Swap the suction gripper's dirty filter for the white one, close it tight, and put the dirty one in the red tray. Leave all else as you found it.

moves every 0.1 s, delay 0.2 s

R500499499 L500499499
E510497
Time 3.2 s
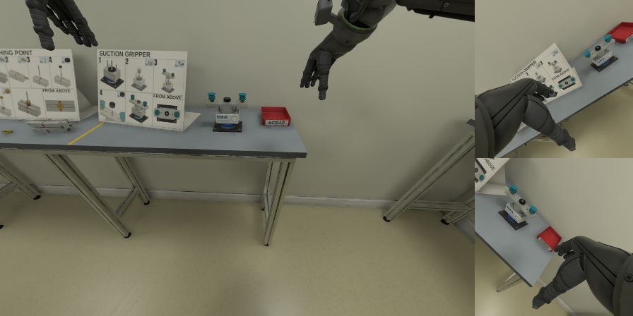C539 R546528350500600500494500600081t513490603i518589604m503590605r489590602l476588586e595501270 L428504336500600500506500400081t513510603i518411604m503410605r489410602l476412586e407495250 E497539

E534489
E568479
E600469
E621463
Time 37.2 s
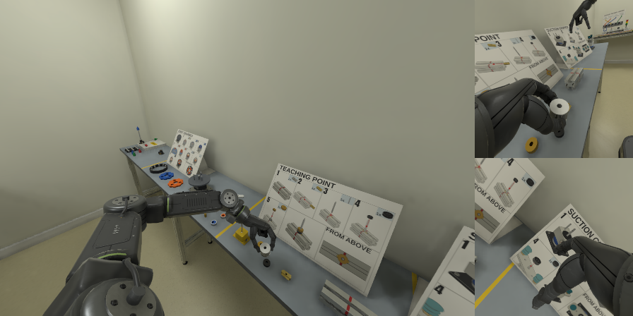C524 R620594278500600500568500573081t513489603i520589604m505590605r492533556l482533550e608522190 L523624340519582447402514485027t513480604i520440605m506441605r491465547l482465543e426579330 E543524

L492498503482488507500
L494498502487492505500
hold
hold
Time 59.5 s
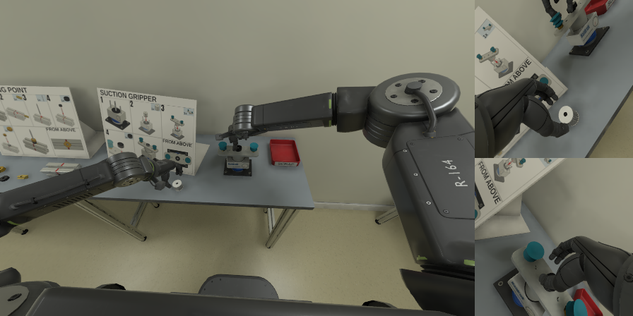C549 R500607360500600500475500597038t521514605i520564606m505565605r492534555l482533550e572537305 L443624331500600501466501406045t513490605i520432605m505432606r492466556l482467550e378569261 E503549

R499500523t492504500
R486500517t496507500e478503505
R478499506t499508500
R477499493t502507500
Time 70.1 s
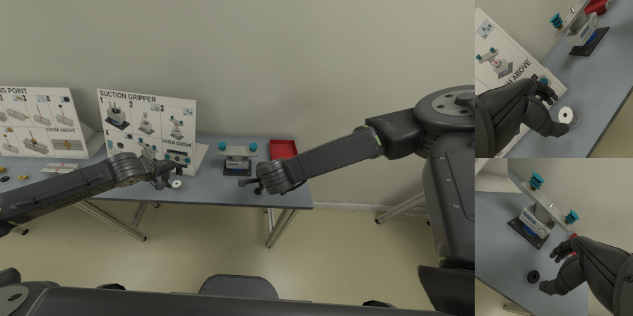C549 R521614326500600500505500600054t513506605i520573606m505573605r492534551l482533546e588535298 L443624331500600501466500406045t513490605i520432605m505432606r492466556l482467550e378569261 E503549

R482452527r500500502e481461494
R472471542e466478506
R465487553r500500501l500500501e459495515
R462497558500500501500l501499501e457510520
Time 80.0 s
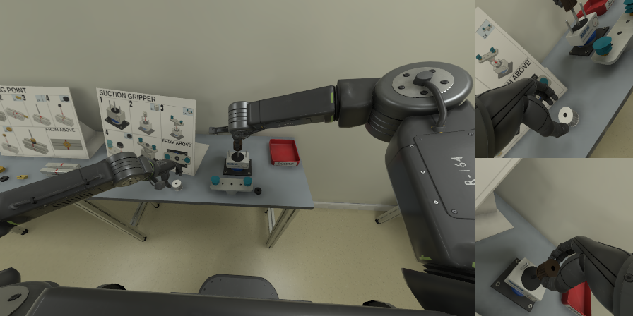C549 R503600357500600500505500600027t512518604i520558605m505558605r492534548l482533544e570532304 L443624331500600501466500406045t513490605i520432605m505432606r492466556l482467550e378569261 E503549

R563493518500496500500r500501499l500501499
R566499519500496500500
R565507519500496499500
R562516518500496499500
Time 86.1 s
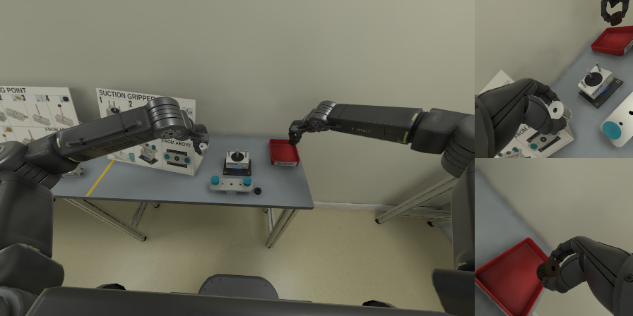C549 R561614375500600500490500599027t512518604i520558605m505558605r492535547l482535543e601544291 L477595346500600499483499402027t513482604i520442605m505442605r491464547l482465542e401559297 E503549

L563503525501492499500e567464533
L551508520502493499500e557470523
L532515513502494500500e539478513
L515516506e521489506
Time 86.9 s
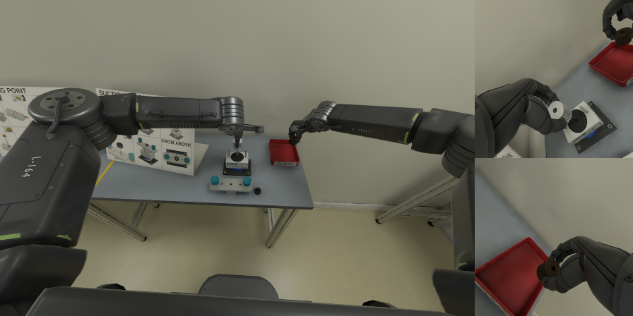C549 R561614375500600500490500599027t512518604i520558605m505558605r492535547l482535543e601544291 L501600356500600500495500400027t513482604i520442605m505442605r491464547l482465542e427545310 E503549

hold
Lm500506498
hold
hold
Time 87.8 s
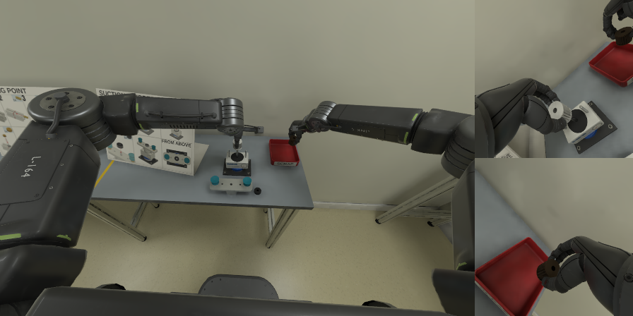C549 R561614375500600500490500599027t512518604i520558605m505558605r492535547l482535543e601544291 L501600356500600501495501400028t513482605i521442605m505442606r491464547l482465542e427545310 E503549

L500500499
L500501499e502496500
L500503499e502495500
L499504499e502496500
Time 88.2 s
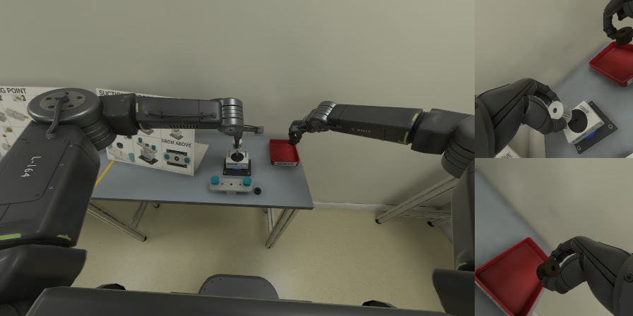C549 R561614375500600500490500599027t512518604i520558605m505558605r491536547l482535543e601544291 L501600356500600501495501400028t513482605i521442605m505442606r491464547l482465542e427545310 E503549

L499506499t502488498i499505499e504499501
L499506499e504499501
L499507499e503501501
L499507499e503502501
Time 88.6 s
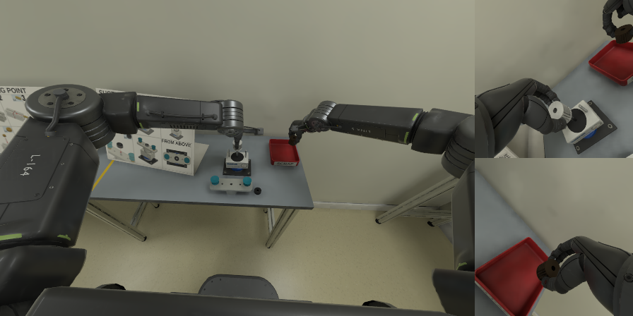C549 R561614375500600500490500599027t512518604i520558605m505558605r491536547l482535543e601544291 L501602356500600501495501400028t513482605i521442605m505442606r491464547l482465542e428543310 E503549

L500507499
L500507499
L499507499
L499507499
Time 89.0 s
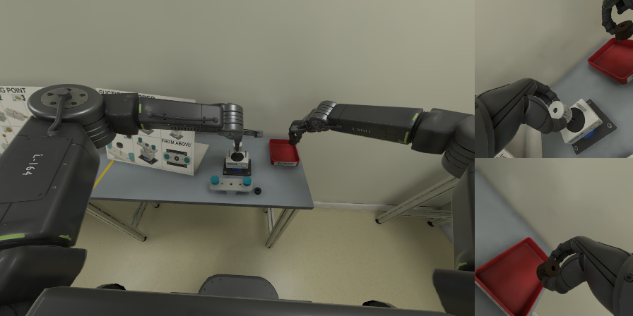C549 R561613375500600500490500599027t512518604i520558605m505558605r491536547l482535543e601544291 L501605356500600501495501400028t514482605i520442605m505442606r491464547l482465542e428544310 E503549

L499507499t500488497
L499507499
L499507499
Rt500514497 L499507499
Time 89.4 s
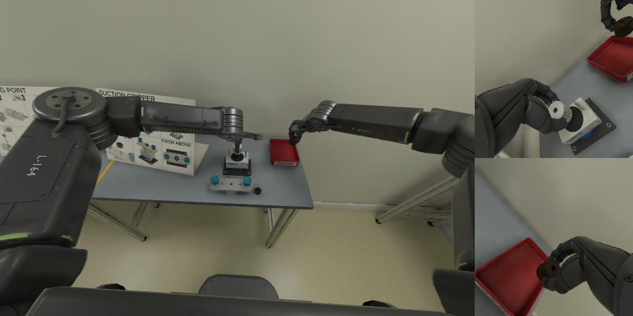C549 R561613375500600500490500599027t512518604i520558605m505558605r491536547l482535543e601544291 L501607356500600501494501400028t514482605i520441605m505442606r491464547l482465542e429545311 E503549

L500507499
L500506499
L499506499
L499507498
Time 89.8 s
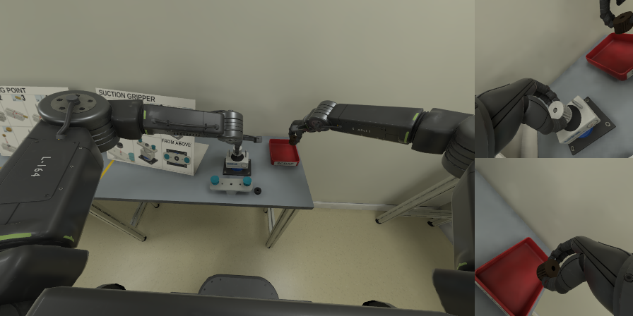C549 R561613375500600500490500599027t512518604i520558605m505558605r491536547l482535543e601544291 L501610357500600501495501400028t513482605i520442605m505442606r491464547l482465542e429547311 E503549

L499507498
L499507499
L500507499
L500507499
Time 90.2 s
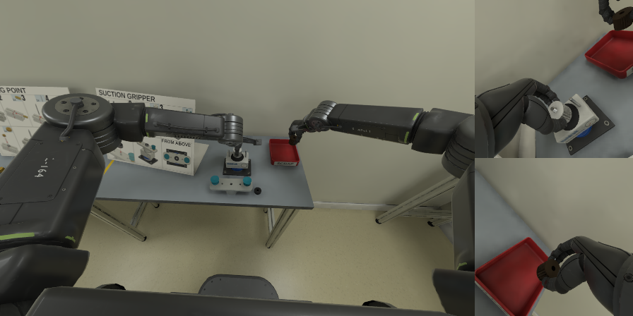C549 R561613375500600500490500599027t512518604i520558605m505558605r491536547l482535543e601544291 L501612356500600501495501400028t513482605i520441605m505442606r491464547l482465542e429548311 E503549

L500507499
L499507499
L499505499
Lt499489498
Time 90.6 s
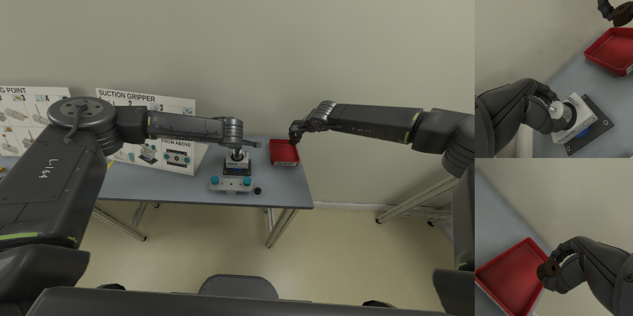C549 R561613375500600500490500599027t512518604i520558605m505558605r491536547l482535543e601544291 L501615356500600501495501400028t513482605i520441605m505442606r491464547l482465542e429550311 E503549

Lt499488498i499506499
Lt500486497m500507497
Lt500484496i499507498m500508497
hold
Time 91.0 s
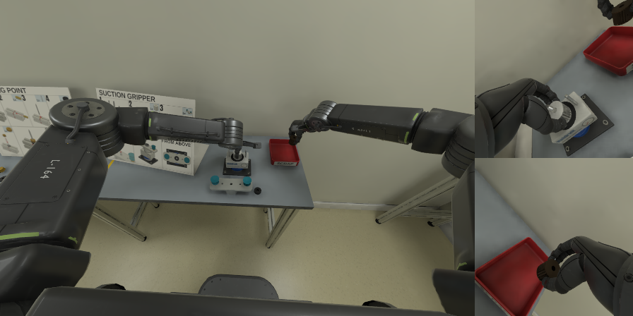C549 R561613375500600500490500599027t512518604i520558605m505558605r491536547l482535543e601544291 L501615357500600501495501400028t513482605i520441605m505442606r491464547l482465542e429550311 E503549

Lt500488498i499505499m500505499
Lt500497500i500501500m500502500
Lt500501500i500499500m500499500
L499500499t500502500i500499500m500499500
Lt500502500i500498500m500498500
L499498498t500502500i500497500m500497500
L500495498t500505500i500493500m500493500r500500501l500500501
Rt502514497m500492497 L500488499t500510500i500489500m500488500r500502503l500501503
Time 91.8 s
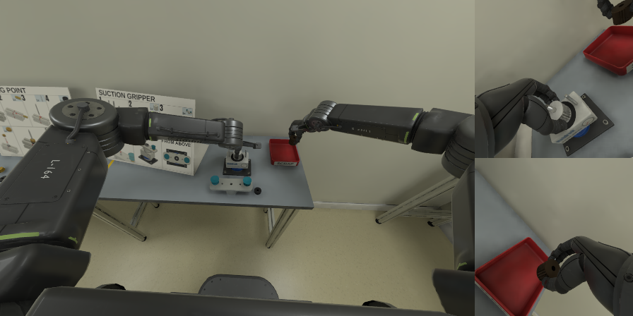C549 R561613375500600500490500599027t512518604i520558605m505558605r491536547l482535543e601544291 L501615356500600501495501400033t513485605i520439605m505440606r491464547l482465542e429550311 E503549

L499478499t500512500i500487500m500486500r500502506l501502505e499487499
L499462497t500508500r500501503l500501503e497474497
L498451490r501502503l501502503e498457494
L495455473r500501503l501501503e495449490
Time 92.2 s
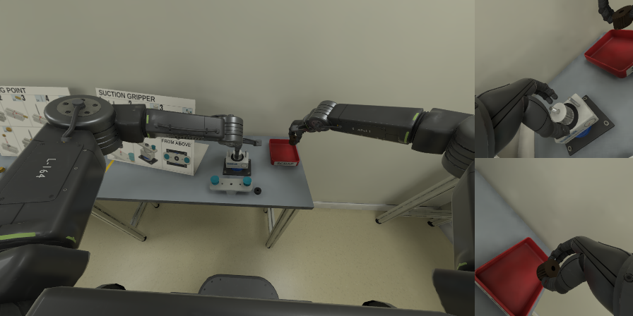C549 R561613375500600500490500599027t512518604i520558605m505557605r491536547l482535543e601544291 L501609356500600501495501400058t512496605i520426605m505426606r491466552l482466547e429546311 E503549

L491466455e492448486
L487482441e491454484
L486497437r500500501l500500501e495462485
L487518444e500482493
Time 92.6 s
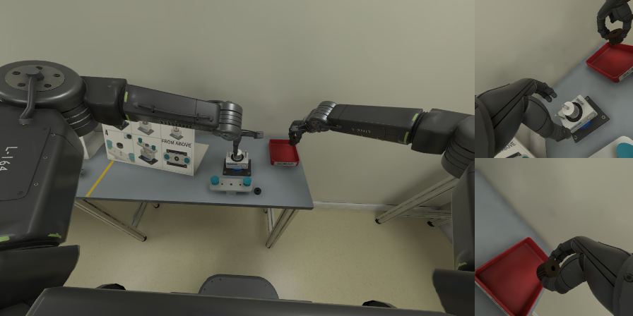C549 R561614375500600500490500599027t512518604i520558605m505557605r491536547l482535543e601544291 L499597345500600502494502400060t512497605i520424605m505424606r491467554l482467549e426530307 E503549

L490537456498499501500e505504503
L493552473e509523511
L496556486e511533514
L498549494e510530512
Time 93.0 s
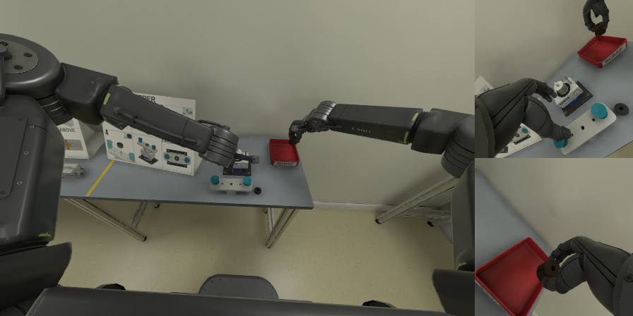C549 R561613375500600500490500599027t512518604i520558605m505557605r491536547l482535543e601544291 L496606330500600501495501400060t512497605i520424605m505424606r492467555l482467550e427528306 E503549

L499536497e508525509
L500520498
L500509498
hold
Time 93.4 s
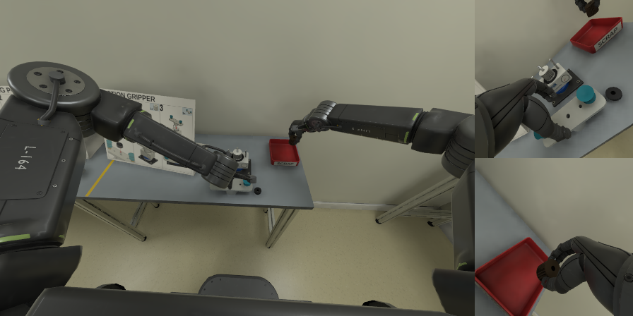C549 R561614375500600500490500599027t512518604i520558605m505557605r491536547l482535543e601544291 L495620329500600500495500400060t512497605i520424605m505424606r492467555l482467550e429536309 E503549

hold
hold
L499505500
L499511500
L499517500
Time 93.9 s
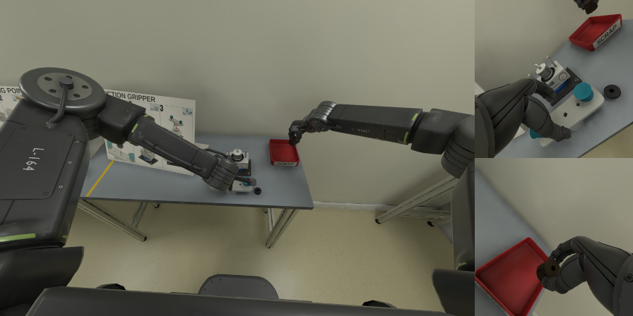C549 R561614375500600500490500599027t512518604i520558605m505557605r491536547l482535543e601544291 L495621329500600500495500400060t512497605i520424605m505424606r492467555l482467550e430537310 E503549

L499519500
L499517500
L499514499
hold
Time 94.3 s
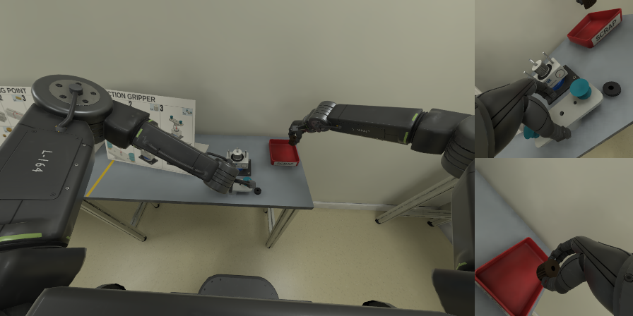C549 R561614375500600500490500599027t512518604i520558605m505557605r491536547l482535543e601544291 L495626329500600500495500400060t512497605i520424605m505424606r492467555l482467550e431542311 E503549

hold
hold
hold
Lt500499500i499503500m500502500
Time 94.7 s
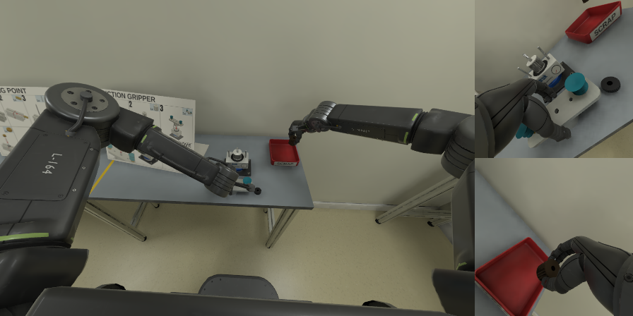C549 R561614375500600500490500599027t512518604i520558605m505557605r491536547l482535543e601544291 L495629329500600500495500400060t512497605i520424605m505424606r492467555l482467550e431544311 E503549

Lt500493500i499508500m500508500
Lt500489500i500512500m500512500
Lt500490500i500505500
Lt500501500i501500500m500501499
Rt500514497m500493498 Lt501491499i499504499m500504498r500499499l500500499
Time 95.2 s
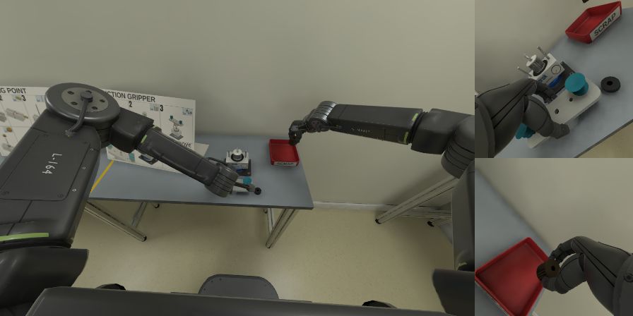C549 R561614375500600500490500599027t512518604i520558605m505557605r491536547l482535543e601544291 L495629329500600500495500400047t512491605i520432605m505432606r492467555l482467550e431544311 E503549

Lt501480497i499510499m500509497r500500498l500500498
Lt502473494i499513498m500513496r500500497l501500498
L500498499t502474495m500513497l501499498
L500489499t502472494i499515498m499515497r500500498l501499498e499491499
L500477499r500500498e497482497
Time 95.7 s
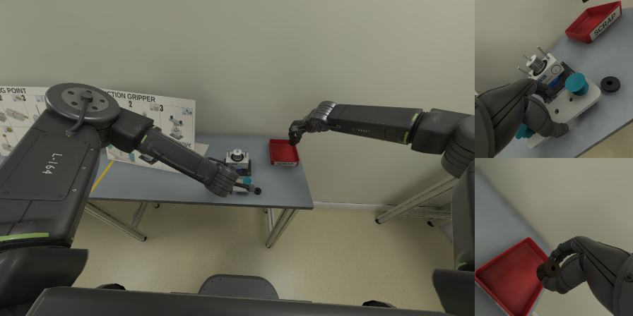C549 R561614375500600500490500599027t512518604i520558605m506558605r491536547l482535543e601544291 L495629329500600500495500400045t513489605i520432605m506432605r492466553l482467548e431544311 E503549

L499458499r500500498l500500498e493469492
L499443499r500500498l500500498e489462488
L499433499e486456484
L500429501t502472493r500499498l500500498e486457482
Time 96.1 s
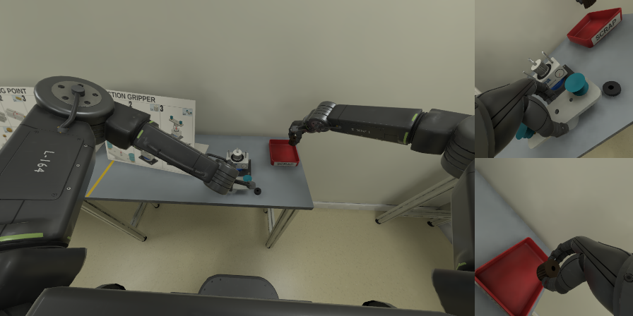C549 R561614375500600500490500599027t512518604i520558605m506558605r491536547l482535543e601544291 L495621329500600500495500400044t513490605i520433605m505433605r492466551l482467546e429536309 E503549

L502432509e489461482
L505440520e494470485
L509458538e502485494
L512477553500500499500r500499499l500499499e511499503
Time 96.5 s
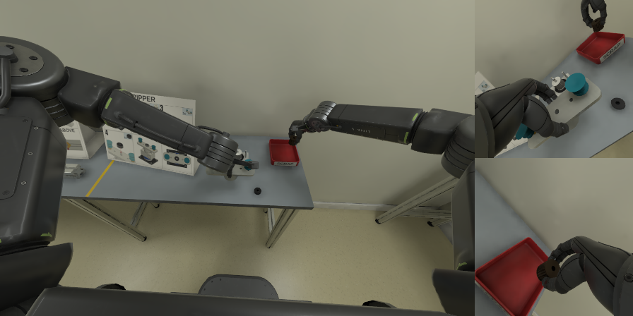C549 R561614375500600500490500599027t512518604i520558605m506558605r491536547l482535543e601544291 L496599331500600500495500400044t513490605i520433605m505433605r492466548l482467544e425522304 E503549

L513493562e518510510
L512502560e521515513
L508511543e518517512
L504516523e512515509
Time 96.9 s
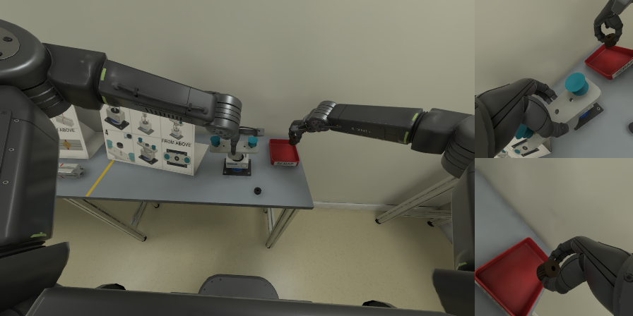C549 R561614375500600500490500599027t512518604i520558605m506558605r491536547l482535543e601544291 L500591348500600499495499400044t513490604i520433605m505433606r492465548l482466543e430523305 E503549

L501514508
Rt502514497
hold
hold
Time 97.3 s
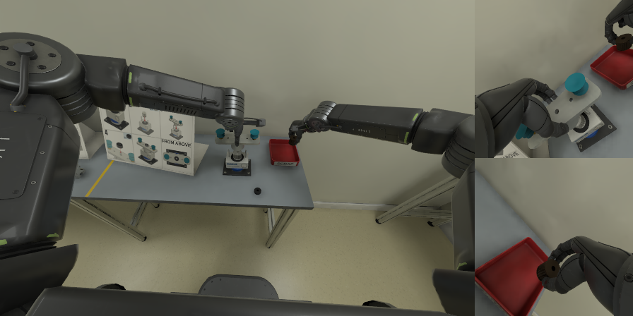C549 R561614375500600500490500599027t512518604i520558605m506558605r491536547l482535543e601544291 L501596356500600499495499400044t513490604i520433605m505433606r492465547l482466543e432527307 E503549

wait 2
L499499499
L498500499501500501500
L498502500
L499504499
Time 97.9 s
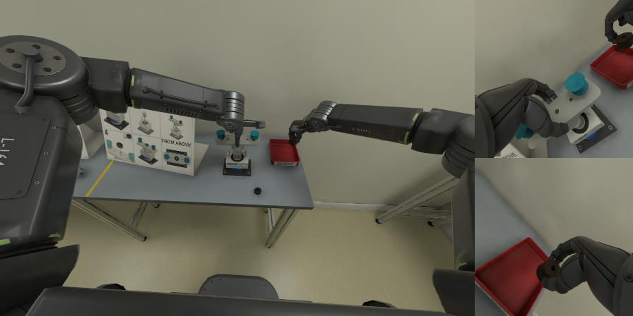C549 R561614375500600500490500599027t512518604i520558605m506558605r491536547l482535543e601544291 L501597356500600500495500400044t513490604i520433605m505433606r492465547l482466543e432527307 E503549

L499505499
L499506499
L499506499
L499506499
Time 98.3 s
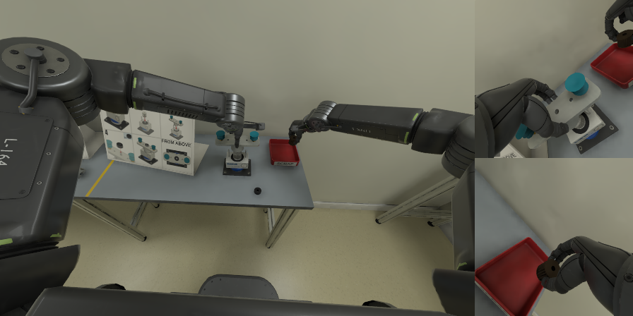C549 R561614375500600500490500599027t512518604i520558605m506558605r491536547l482535543e601544291 L501598356499600501495501400044t513490604i520433605m505433606r492465547l482466543e433528308 E503549

L499506498
L499506498
L499506498
L500506499
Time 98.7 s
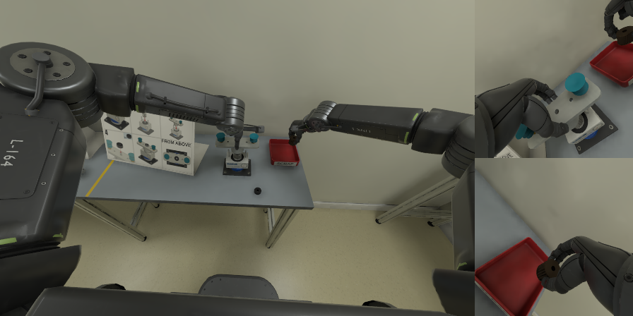C549 R561614375500600500490500599027t512518604i520558605m506558605r491536547l482535543e601544291 L501601356499600501495501400044t513490604i520433605m505433606r492465547l482466543e433529308 E503549

L500506499
L499507499
L499507499
L499506499
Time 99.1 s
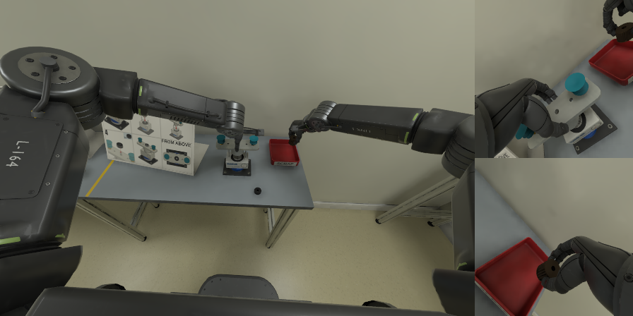C549 R561614375500600500490500599027t512518604i520558605m506558605r491536547l482535543e601544291 L501603356499600501495501400044t513490604i520433605m505433606r492465547l482466543e433531309 E503549

L499506499
L499506499
L499506498
L500506498
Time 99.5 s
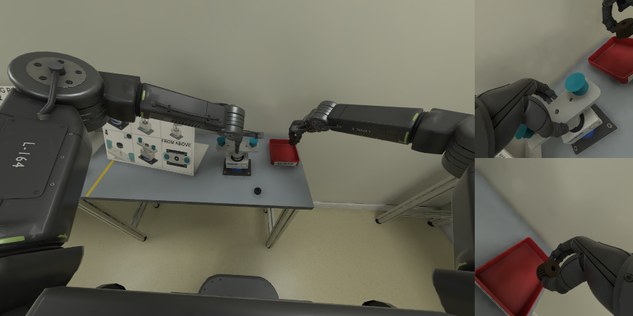C549 R561614375500600500490500599027t512518604i520558605m506558605r491536547l482535543e601544291 L501606356499600501495501400044t513490604i520433605m505433606r492465547l482466543e434532309 E503549

L500506498
L500505499
L499503499e503501501
L499502499e503501501
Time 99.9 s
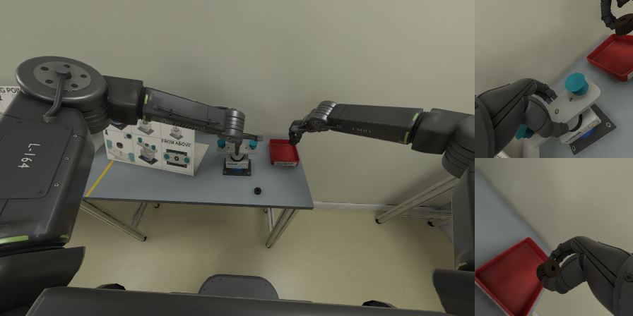C549 R561614375500600500490500599027t512518604i520558605m506558605r491536547l482535543e601544291 L501608356499600501495501400044t513490604i520433605m505433606r492465547l482466543e434534310 E503549

L499502499e502502501
L499504499e502503501
L499505499
L499506498
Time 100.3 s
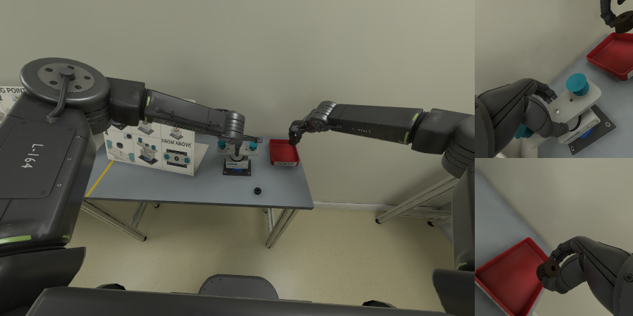C549 R561614375500600500490500599027t512518604i520558605m506558605r491536547l482535543e601544291 L501610356499600501495501400044t513490604i520433605m505433606r492465547l482466543e434534310 E503549

L499505498
hold
hold
hold
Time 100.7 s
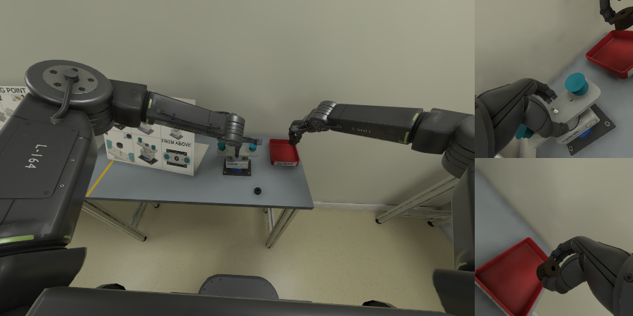C549 R561614375500600500490500599027t512518604i520558605m506558605r491536547l482535543e601544291 L501611356499600501495501400044t513490604i520433605m505433606r492465547l482466543e435535310 E503549

Lt500480497i499511499m501510498l500499500
Lt500494500i500503500m500503500l500499500
L500500499t500501500i500499500m500499500l500501500
Lt500501500i500499500m499499500l500501500
Lt500501500i500498500m500498500
L499497499t500502500i500498500m500498500
L499490498t500506500i500494500m500494500r500500501l501500501
L500480498t500507500i500494500m500494500l501502502
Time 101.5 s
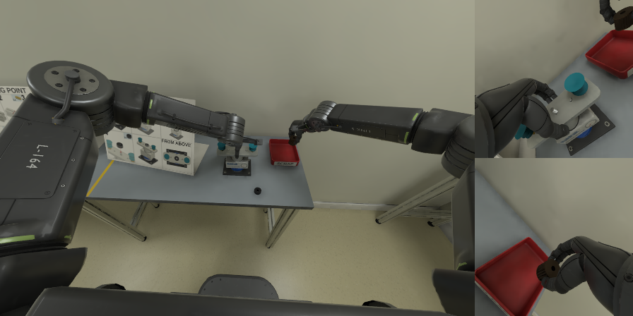C549 R561614375500600500490500599027t512518604i520558605m506558605r491536547l482535543e601544291 L501611357499600501495501400050t512493605i520430606m505430606r492465547l481466543e435535310 E503549

L503466493500501500500t500504500r500501505l501501504
L508457485500503500500t500501500r500501504e498475492
L518463470500505500500t500499500e504475493
L527476456499507500500r500500502l500500501e512479495
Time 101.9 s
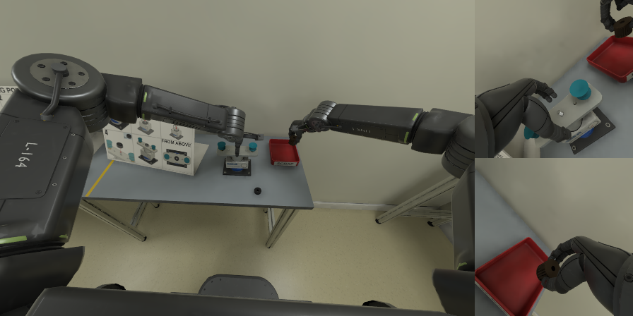C549 R561614375500600500490500599027t512518604i520558605m506558605r491536547l482535543e601544291 L502603355500600501494501400061t512498605i520425606m505424606r492466551l482467546e434530309 E503549

L534489446499509500500l500500501
L536497443499510500500r500500502l500500501
L535508444499510500500l500500501
L532519449499509500500r500500502l500500501
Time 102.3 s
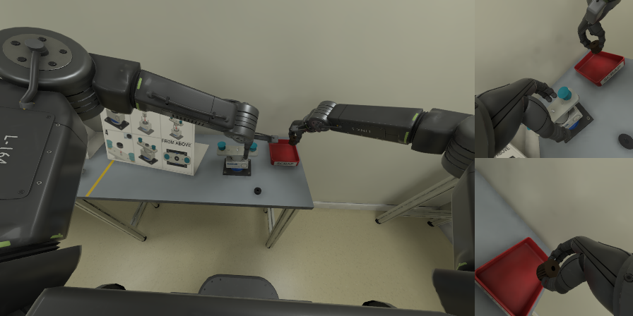C549 R561614375500600500490500599027t512518604i520558605m506558605r491536547l482535543e601544291 L512597340500600501485501401061t512498605i520424606m505424606r492466553l482467548e438524308 E503549

L523537462499509499500l500500501e526520509
L513552478499510499500l500500501e518530511
L504561490499510499500l500500502e509544512
L500561496499509500500e500553512
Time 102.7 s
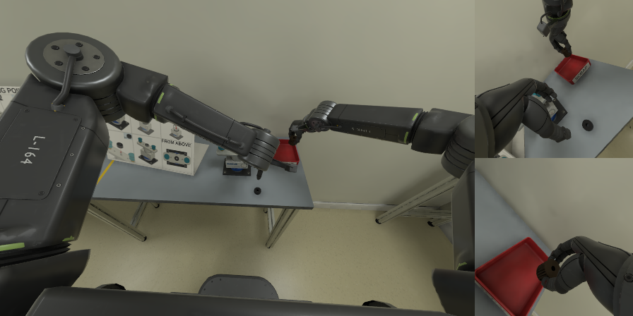C549 R561614375500600500490500599027t512518604i520558605m506558605r491536547l482535543e601544291 L521607327500600500475500403061t512498605i520424606m505424606r492466555l482467549e447529310 E503549

L498551498500507500500e496553509
L498538499500505499500e491546506
L498523499e492531503
hold
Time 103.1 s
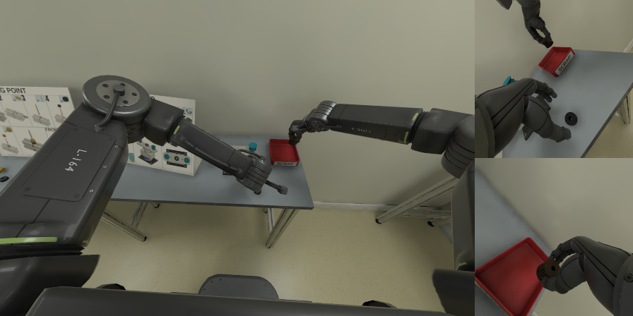C549 R561614375500600500490500599027t512518604i520558605m506558605r491536547l482535543e601544291 L521624326500600499466499406061t512498605i520424606m505424606r492466555l482467550e447545313 E503549

L499503499
hold
hold
L499505499t500498500i500502500m500502500
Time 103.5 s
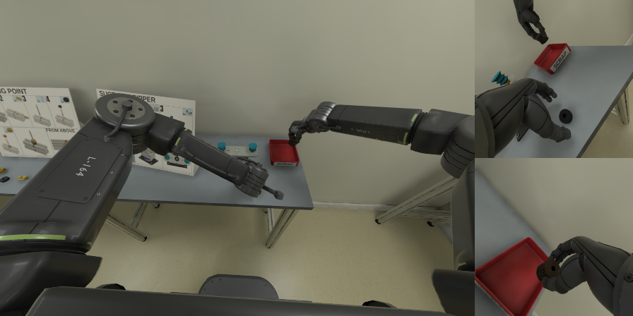C549 R561614375500600500490500599027t512518604i520558605m506558605r491536547l482535543e601544291 L521628326500600499466499406061t512498605i520424606m505424606r492466555l482467550e445549314 E503549

L498511499501500500500t500492500i500507500m500508500
L498517499t500495500i500503500m500505500
L498518499t501492500i499503500m500503499r500500499l501500499
L498517500t500499500i500501500m500502500r500501500
L498513499t500496500i500504500m500505500e498514500
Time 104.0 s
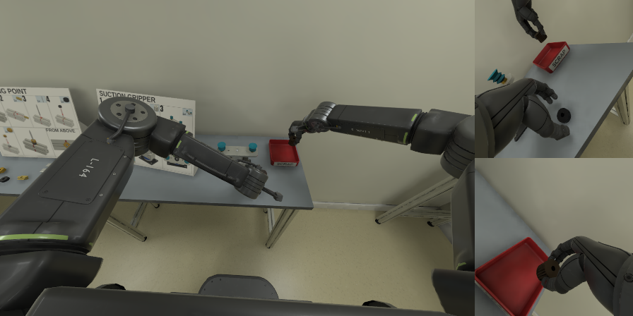C549 R561614375500600500490500599027t512518604i520558605m506558605r491536547l482535543e601544291 L521631326500600500466500406050t512492605i520429606m505430606r492466555l482467550e446553314 E503549

Re498501501 L499508499t500496500i500504500e498512499
Li500504500l500500501
Lt500495499m500503499l499500500
Lt501485497i499508499m500509498r500499498l500500499
